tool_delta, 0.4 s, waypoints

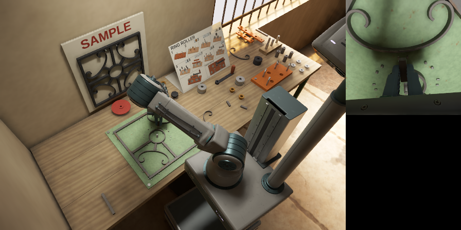R -72 1086 790, -2 98 -17, 99 0 -11, 11. Base. Camera 1134, 0 79 61, 100 0 0

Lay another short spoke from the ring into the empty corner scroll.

R502500508500501500489 B500500500
